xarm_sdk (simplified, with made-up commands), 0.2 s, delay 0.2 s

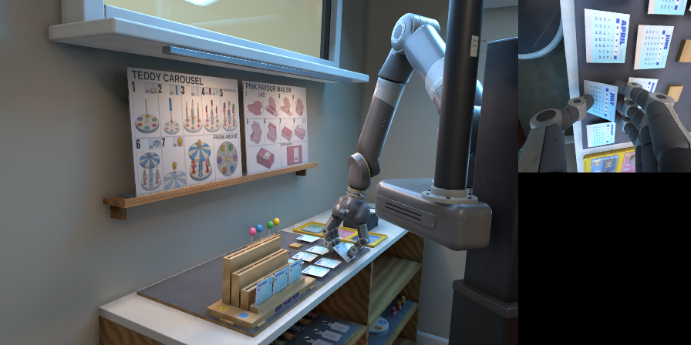R 540 24 43, 15 12 -98, 76 62 19, 30, tips 0 -31 175, 30 22 178, 0 22 178, -30 22 178. Base. Camera -671 697 478, 94 -30 -14, -30 -95 3
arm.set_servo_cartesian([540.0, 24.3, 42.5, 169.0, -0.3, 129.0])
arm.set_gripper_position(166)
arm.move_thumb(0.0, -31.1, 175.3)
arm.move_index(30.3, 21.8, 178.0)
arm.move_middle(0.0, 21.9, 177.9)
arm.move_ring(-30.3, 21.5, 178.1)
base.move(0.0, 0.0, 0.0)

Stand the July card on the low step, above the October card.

arm.set_servo_cartesian([534.9, 19.8, 45.7, 168.7, -0.1, 129.0])
arm.set_gripper_position(118)
arm.move_thumb(0.0, -25.8, 174.9)
arm.move_index(30.3, 18.1, 177.2)
arm.move_middle(0.0, 18.4, 177.2)
arm.move_ring(-30.3, 17.6, 177.3)
